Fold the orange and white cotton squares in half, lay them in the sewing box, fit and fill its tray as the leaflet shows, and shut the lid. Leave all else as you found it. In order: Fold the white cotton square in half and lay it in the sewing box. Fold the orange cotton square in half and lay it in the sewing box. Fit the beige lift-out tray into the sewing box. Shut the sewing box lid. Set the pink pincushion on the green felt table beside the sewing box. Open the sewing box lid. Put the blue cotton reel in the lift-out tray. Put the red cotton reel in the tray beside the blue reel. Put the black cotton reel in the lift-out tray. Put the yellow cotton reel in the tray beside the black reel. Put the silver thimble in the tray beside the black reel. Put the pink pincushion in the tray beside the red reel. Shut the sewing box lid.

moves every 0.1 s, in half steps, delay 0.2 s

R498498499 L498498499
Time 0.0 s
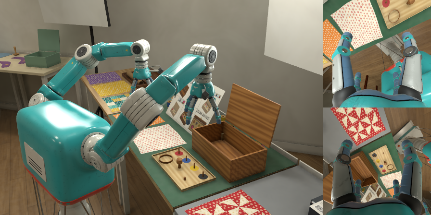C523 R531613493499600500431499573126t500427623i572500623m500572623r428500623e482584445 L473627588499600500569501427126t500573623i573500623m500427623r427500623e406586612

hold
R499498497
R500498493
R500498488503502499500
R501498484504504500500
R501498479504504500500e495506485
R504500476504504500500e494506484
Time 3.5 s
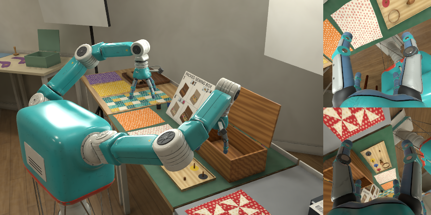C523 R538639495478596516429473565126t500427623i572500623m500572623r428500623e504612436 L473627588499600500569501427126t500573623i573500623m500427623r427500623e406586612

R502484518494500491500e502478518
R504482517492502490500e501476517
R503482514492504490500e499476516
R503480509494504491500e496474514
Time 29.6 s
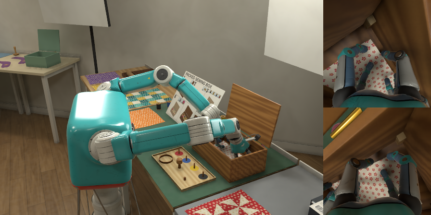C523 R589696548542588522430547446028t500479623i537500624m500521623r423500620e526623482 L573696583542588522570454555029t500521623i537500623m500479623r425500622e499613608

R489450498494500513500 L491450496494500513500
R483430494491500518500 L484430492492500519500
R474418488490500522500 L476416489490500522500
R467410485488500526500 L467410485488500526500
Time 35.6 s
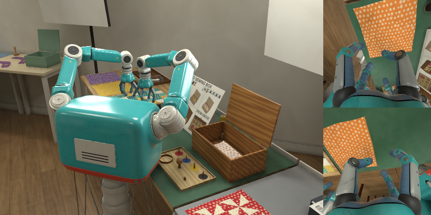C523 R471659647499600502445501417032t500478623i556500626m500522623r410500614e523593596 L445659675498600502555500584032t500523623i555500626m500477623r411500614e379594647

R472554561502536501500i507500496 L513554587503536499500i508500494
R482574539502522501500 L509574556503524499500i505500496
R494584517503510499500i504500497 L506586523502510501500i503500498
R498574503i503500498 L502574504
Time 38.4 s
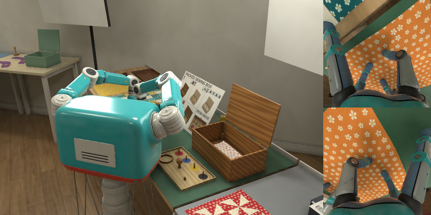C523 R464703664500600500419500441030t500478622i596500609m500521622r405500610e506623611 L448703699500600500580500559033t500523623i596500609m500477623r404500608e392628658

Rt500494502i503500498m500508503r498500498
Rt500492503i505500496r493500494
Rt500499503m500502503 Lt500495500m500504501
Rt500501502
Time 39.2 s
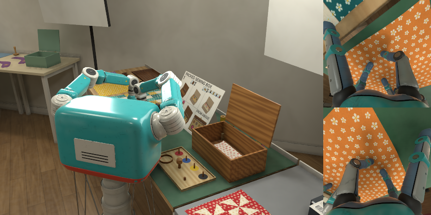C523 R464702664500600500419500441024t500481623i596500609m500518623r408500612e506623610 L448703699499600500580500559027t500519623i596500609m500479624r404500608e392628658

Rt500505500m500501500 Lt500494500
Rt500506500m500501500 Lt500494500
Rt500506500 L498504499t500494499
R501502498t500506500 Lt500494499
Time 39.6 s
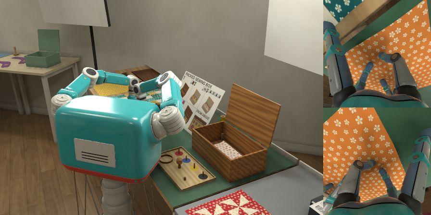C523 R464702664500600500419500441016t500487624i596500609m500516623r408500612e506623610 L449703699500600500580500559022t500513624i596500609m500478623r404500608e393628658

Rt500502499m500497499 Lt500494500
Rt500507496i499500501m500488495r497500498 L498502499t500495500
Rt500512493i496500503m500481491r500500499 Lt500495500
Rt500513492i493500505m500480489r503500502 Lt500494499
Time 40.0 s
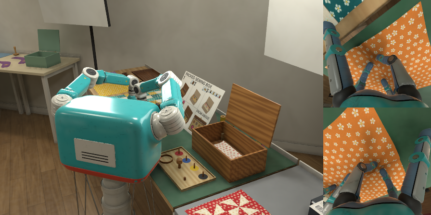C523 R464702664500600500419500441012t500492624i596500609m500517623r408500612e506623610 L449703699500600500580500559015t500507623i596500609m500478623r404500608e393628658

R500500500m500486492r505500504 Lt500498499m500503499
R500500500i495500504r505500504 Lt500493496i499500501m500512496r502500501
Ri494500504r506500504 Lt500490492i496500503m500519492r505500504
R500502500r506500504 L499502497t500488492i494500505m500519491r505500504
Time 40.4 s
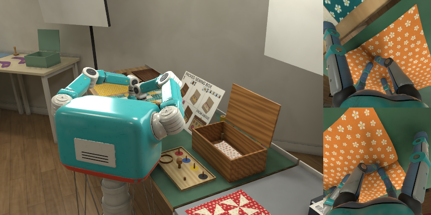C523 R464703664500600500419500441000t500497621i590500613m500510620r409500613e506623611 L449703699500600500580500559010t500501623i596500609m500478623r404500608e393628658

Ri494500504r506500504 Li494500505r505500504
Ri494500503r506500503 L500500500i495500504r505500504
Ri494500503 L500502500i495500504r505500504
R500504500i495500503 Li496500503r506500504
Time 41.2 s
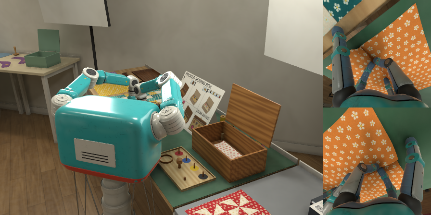C523 R464703664500600500419500441000t500497621i578500621m500510620r421500620e506623611 L449703699500600500580500559000t500498620i586500617m500485621r415500617e393628658

R500502500
Li497500501r504500502
Li497500502r504500502
Li496500502
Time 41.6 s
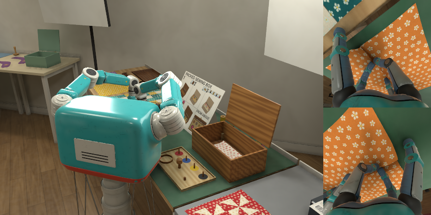C523 R464703664500600500419500441000t500497621i575500622m500510620r424500622e506623611 L449703699500600500580500559000t500498620i584500618m500485621r421500620e393628658

Li496500502
Li498500501
Li498500501
Li498500501
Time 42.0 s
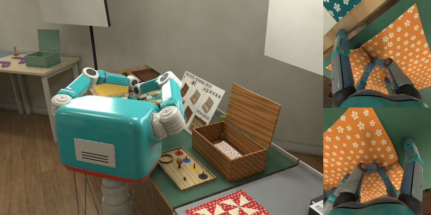C523 R464703664500600500419500441000t500497621i575500622m500510620r424500622e506623611 L449703699500600500580500559000t500498620i579500620m500485621r423500621e393628658

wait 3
Li499500500
hold
Li499500500
hold
hold
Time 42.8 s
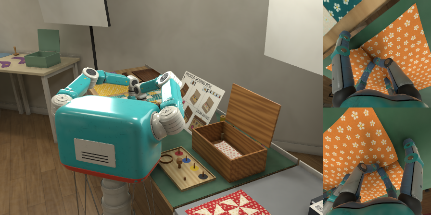C523 R464703664500600500419500441000t500497621i575500622m500510620r424500622e506623611 L449703699500600500580500559000t500498620i576500622m500485621r423500621e393628658

hold
hold
hold
hold
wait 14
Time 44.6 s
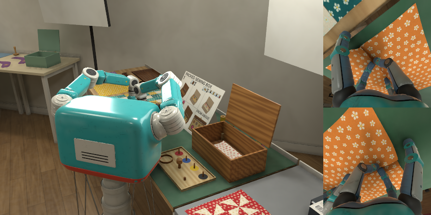C523 R464703664500600500419500441000t500497621i575500622m500510620r424500622e506623611 L449703699500600500580500559000t500498620i575500622m500485621r423500621e393628658

hold
hold
hold
hold
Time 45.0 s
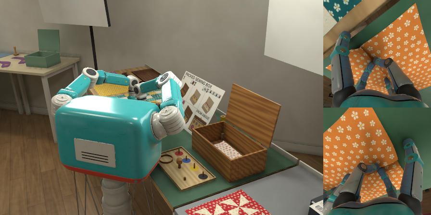C523 R464703664500600500419500441000t500497621i575500622m500510620r424500622e506623611 L449703699500600500580500559000t500498620i575500622m500485621r423500621e393628658

hold
hold
R498480499 L498480499
R498456499 L497456498
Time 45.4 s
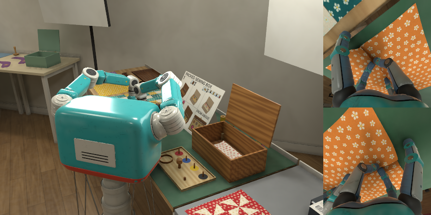C523 R464703664500600500419500441000t500497621i575500622m500510620r424500622e506623611 L449703699500600500580500559000t500498620i575500622m500485621r423500621e393628658

R498432499502500501500 L498430496
R498420496 L499420494502500501500
R498410499 L499410497
R498404499 L499404497
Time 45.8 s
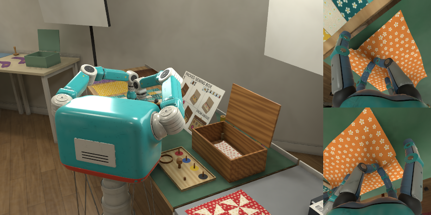C523 R464693664500600501419500441000t500497621i575500622m500510620r424500622e507618609 L448693699500600500580500559000t500498621i576500622m500485621r424500622e391623658

R499398497 L499398497
R501398491500498500500 L499398490500498500500
R505406474500490500500 L495404468500490500500
R512418453500482500500 L490416441500482500500
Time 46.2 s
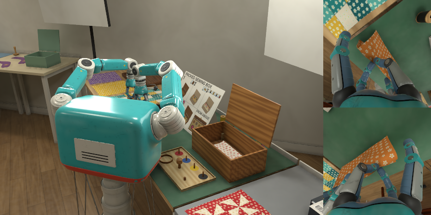C523 R464672664500600501420500441000t500497621i575500622m500510620r424500622e507608606 L448673699500600501580500560000t500498621i576500622m500485621r424500622e390614655

R517442430500474500500 L485440409500474500500e450436477
R521466413500466500500 L484466389499468502500e446438472
R522480407500464500500 L483480379497464501500
R520484410498464499500 L483486379498464499500
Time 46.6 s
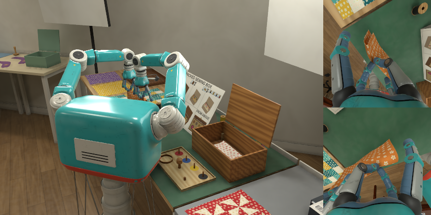C523 R467658655500600501428500431000t500497621i575500622m500510620r424500622e514596600 L447658687500600501572499569000t500498621i576500622m500485621r425500622e383601651

R515488426498470499500 L485490398500470500500
R510492444497478501500 L490492424499478502500
R507496471499488502500 L496494459497488501500
hold
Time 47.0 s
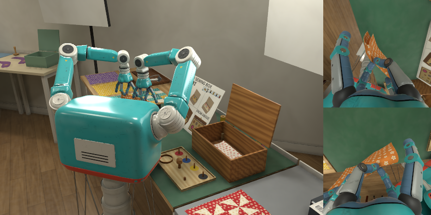C523 R471655635500600501449501414000t500497621i575500622m500510620r424500622e527589591 L443655661499600501551499586000t500498621i576500622m500485621r425500622e373591645

R498498499498500499500
hold
hold
hold
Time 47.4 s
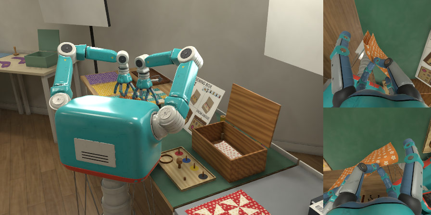C523 R472655633499600500452500412000t500497621i575500622m500510620r424500622e529588590 L442655658499600500548500588000t500498621i576500622m500485621r425500622e372589644

hold
hold
hold
hold
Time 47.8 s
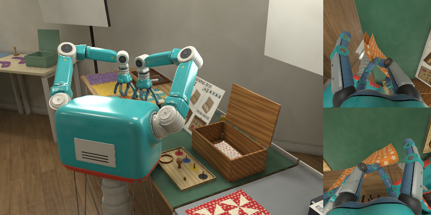C523 R472655633499600500452500412000t500497621i575500622m500510620r424500622e529588590 L442655658499600500548500588000t500498621i576500622m500485621r425500622e372589644

Li497500501
Li496500501
Li492500503
Li491500503
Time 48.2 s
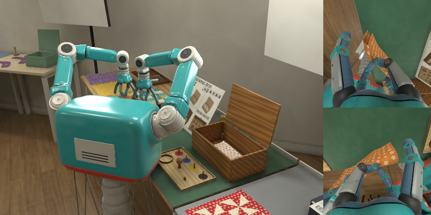C523 R472655633499600500452500412000t500497621i575500622m500510620r424500622e529588590 L443655658499600500548500588000t500498621i574500622m500485621r425500622e372589644

Li491500503
Li491500502
Li491500502
Li491500502
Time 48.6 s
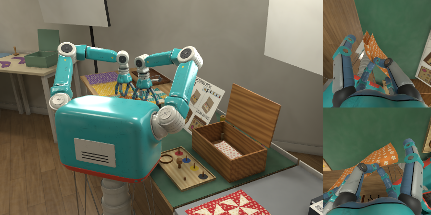C523 R472655633499600500452500412000t500497621i575500622m500510620r424500622e529588590 L443655658499600500548500588000t500498621i565500625m500485621r425500622e372589644

Li491500502
Li492500501
hold
hold
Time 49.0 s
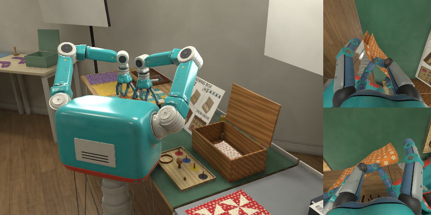C523 R472655633499600500452500412000t500497621i575500622m500510620r424500622e529588590 L443655658499600500548500588000t500498621i555500627m500485621r425500622e372589644

Li497500500
Ri499500500 Li497500500
Ri492500503
Ri491500503 Li498500500
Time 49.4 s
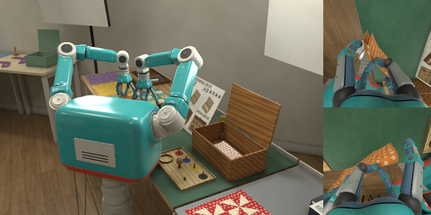C523 R472655633499600500452500412000t500497621i575500622m500510620r424500622e529588590 L443655658499600500548500588000t500498621i551500627m500485621r425500622e372589644

Ri491500503 Li498500499
Ri491500503
Ri491500502 Li498500499
Ri491500502 Li497500499
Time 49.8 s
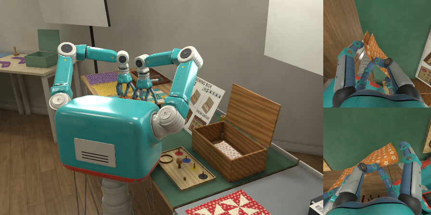C523 R472655633499600500452500412000t500497621i566500625m500510620r424500622e529588590 L443655658499600500548500588000t500498621i548500627m500485621r425500622e372589644

Ri492500502 Li497500499
Ri493500501 Li497500499
Ri494500501 Li497500499
Li497500499
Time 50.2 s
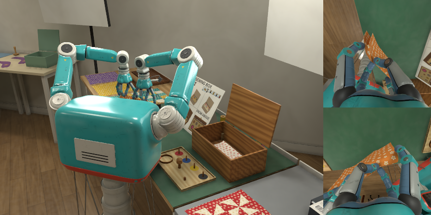C523 R472655633499600500452500412000t500497621i557500627m500510620r424500622e529588590 L443655658499600500548500588000t500498621i544500626m500485621r425500622e372589644

Ri497500500 Li497500499
Li497500499
Li497500499 B500500498
Ri498500499 Li497500499 B499500491
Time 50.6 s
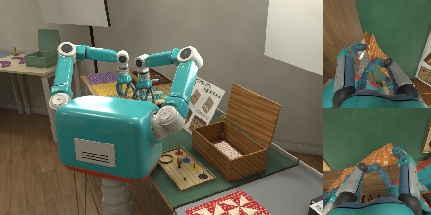C523 R472655633499600500452500412000t500497621i552500628m500510620r424500622e529588590 L443655658499600500548500588000t500498621i541500625m500485621r425500622e372589644

Li497500499 B498500480
R500496496i498500500 B498500469
Ri497500500 B497499461
L503498499 B496498453
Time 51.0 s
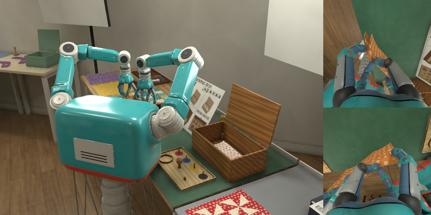C523 R474655631499600500449500414000t500497621i549500627m500510620r424500622e530588587 L446655657499600500551500586000t500498621i538500624m500485621r425500622e374589645

B496496444
R501498498i498500499 B496495438
R501498498 B495493432
Ri498500499 B494490425
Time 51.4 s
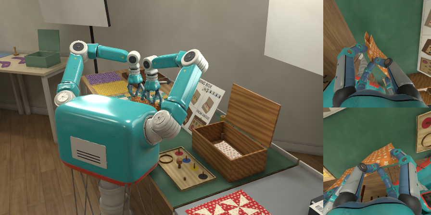C523 R484654624499600500437500422000t500497621i547500627m500510620r424500622e533588574 L460655654499600500563500578000t500498621i537500623m500485621r425500622e387589652

Ri497500499 L501498498 B494488419
R501498498 B493486416
Ri497500499 L501498498 B492483416
Ri497500499 B492480416
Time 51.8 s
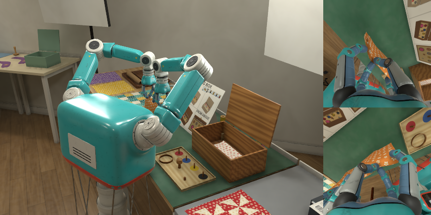C523 R497654611499600500422500437000t500497621i544500626m500510620r424500622e534588553 L480655646499600501578500562000t500498621i537500623m500485621r425500622e407589659

Ri497500499 B492477415
R503498499i497500499 B492474419
Ri497500499 B492471424
Ri497500499 B492468431
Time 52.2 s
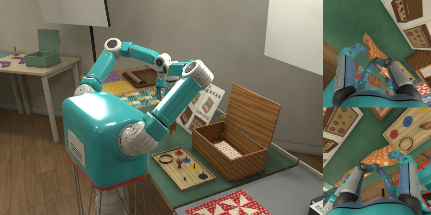C523 R509655595499600500410500457000t500497621i540500625m500510620r424500622e531588530 L500655632499600501590500543000t500498621i537500623m500485621r425500622e432589663

Ri497500499 B492465437
B492463446
B493460452
B494459455
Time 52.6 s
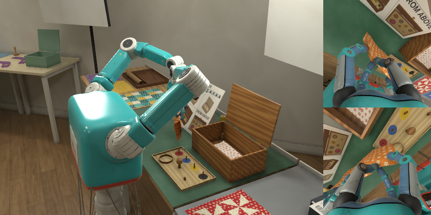C523 R515655581499600501403500475000t500497621i537500624m500510620r424500622e524588511 L514655619499600501597500525000t500498621i537500623m500485621r425500622e454589661

B496457465
R499498502 B498456471
hold
hold
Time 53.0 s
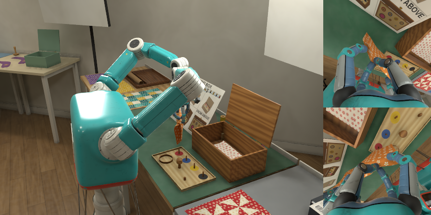C523 R517655573500600500401500484000t500497621i537500623m500510620r424500622e519588502 L519655612499600501599500516000t500498621i537500623m500485621r425500622e464589659

L494496501
hold
L500498500
R497498501
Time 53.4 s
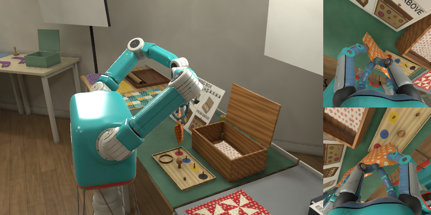C523 R516654573500600501401500485000t500497621i537500623m500510620r424500622e517588501 L518655611500600501599500515000t500498621i537500623m500485621r425500622e465589658

hold
hold
hold
hold
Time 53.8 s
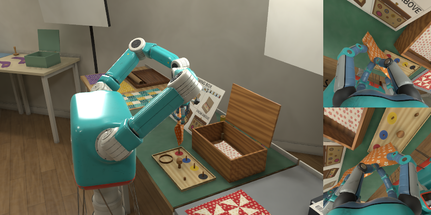C523 R516655572500600501401500486000t500497621i537500623m500510620r424500622e516588500 L519655610500600501599500514000t500498621i537500623m500485621r425500622e466589658

B500500500
hold
hold
R497498508500498500500 L497498508500498500500
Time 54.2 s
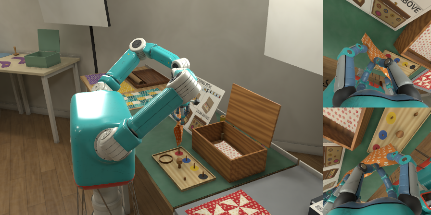C523 R516655570499600500401499489000t500497621i537500623m500510620r424500622e515588499 L519655608499600501599501511000t500498621i537500623m500485621r425500622e466589658

L497502512
L493494500
R495494492 L498492492
R507498485500498500500 L504498486500498500500
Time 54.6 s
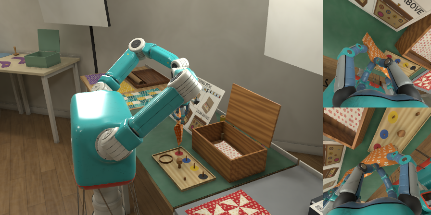C523 R516655573500600500401500485000t500497621i537500623m500510620r424500622e515588500 L518655611499600501599501514000t500498621i537500623m500485621r425500622e465589659

R520500465500492500500 L506500466500492500500
R529498437500484500500 L505496437500484500500
R538496412500476500500 L506492411500476500500
R547496402500470500500 L508494400500470500500
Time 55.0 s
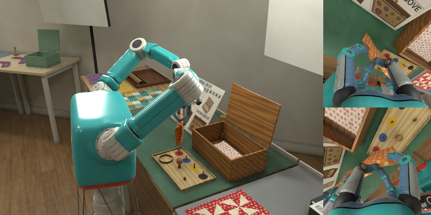C523 R519655567500600501402500481000t500497621i537500623m500510620r424500622e517588497 L519655605499600501598500519000t500498621i537500623m500485621r425500622e467589656

R553496401500468500500 L510498397500468500500
R550496401498468499500 L509498394500468500500
R550496401498470499500e492518414 L510496392500468500500e523494403
R557504413499472497500 L518504402499472497500
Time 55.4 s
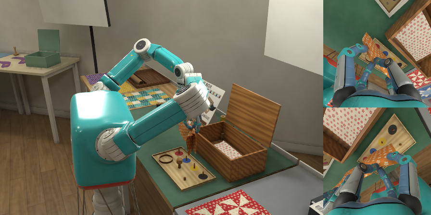C523 R528654549499600501407500462000t500497621i537500623m500510620r424500622e520592477 L521654587499600501593500537000t500498621i537500623m500485621r425500622e475587640

R565520440502476494500 L536520430503476492500
R574536470504482491500 L553536463504482491500
R574544500503490488500 L563544495503492488500
R567548522504496486500 L563548520504498486500
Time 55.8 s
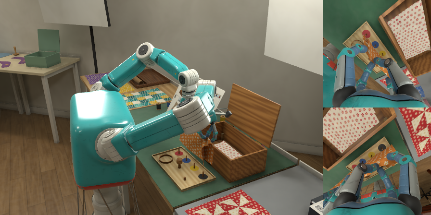C523 R543657530502600502418503443000t500497621i537500623m500510620r424500622e519597461 L528657565502600503582497558000t500498621i537500623m500485621r425500622e480588620

R563548531506500487500 L561548530504500486500
R561548530506502487500 L561548530506500487500
R562548526506500487500 L564550527506500487500
R561548528507500485500e520528532 L564550527506500487500
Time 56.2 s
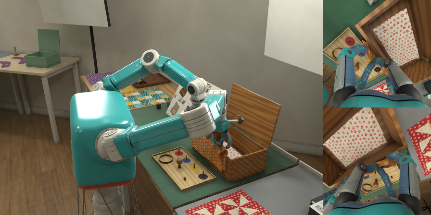C523 R557667534510599506420511440000t500497621i537500623m500510620r424500622e524604464 L540667569510599506580489559000t500498621i537500623m500485621r425500622e485596616

R561548528507500485500e519528534 L561548528506500487500
R555548526507500485500e518530531 L555546526505500484500
R547546523508500484500 L547548523506500483500
R539546518508500481500 L540548519509500482500e514542497
